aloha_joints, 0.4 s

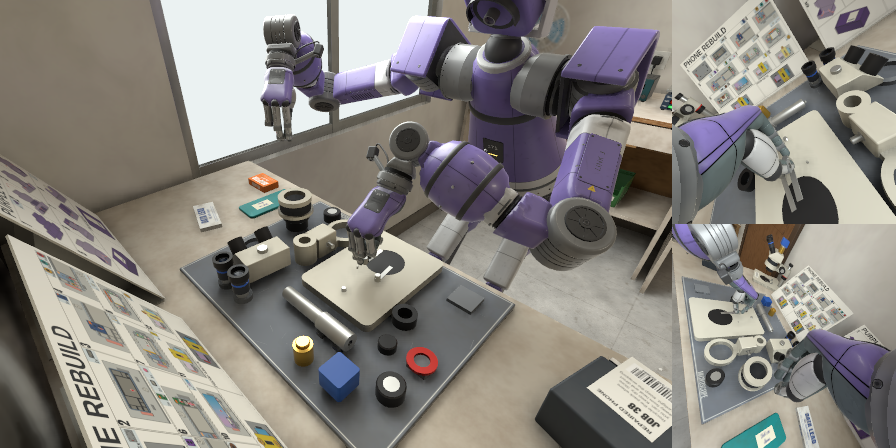R joints 63 66 2 117 90 -93 -7, 446 -310 218, 0 -1 -100, 76 65 0, 4, tips 15 37 125, 24 56 125, 6 57 125, -10 40 66. L joints 91 19 -67 113 27 -105 75, 510 -5 70, 0 0 -100, -100 -7 0, 0, tips 15 -35 124, 16 -56 125, 7 -45 63, -10 -43 56. Torso joints 342. Base. Camera 932 361 514, -58 -60 -55, -72 69 -1
[1.581, 0.338, -1.171, 1.973, 0.471, -1.827, 1.308, 0.00, 0.015, -0.035, 0.124, 0.016, -0.056, 0.125, 0.007, -0.045, 0.063, -0.010, -0.043, 0.056, 1.096, 1.149, 0.042, 2.040, 1.569, -1.630, -0.124, 0.04, 0.015, 0.037, 0.125, 0.024, 0.056, 0.125, 0.006, 0.057, 0.125, -0.010, 0.040, 0.066, 0.342, 0.000, 0.000, 0.000]

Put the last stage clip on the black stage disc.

[1.572, 0.279, -1.209, 1.931, 0.429, -1.823, 1.342, 0.00, 0.016, -0.048, 0.120, 0.018, -0.044, 0.121, 0.007, -0.045, 0.063, -0.010, -0.043, 0.056, 1.094, 1.163, 0.035, 2.039, 1.579, -1.614, -0.125, 0.05, 0.015, 0.037, 0.124, 0.024, 0.056, 0.125, 0.006, 0.057, 0.125, -0.010, 0.040, 0.066, 0.341, 0.000, 0.000, 0.000]
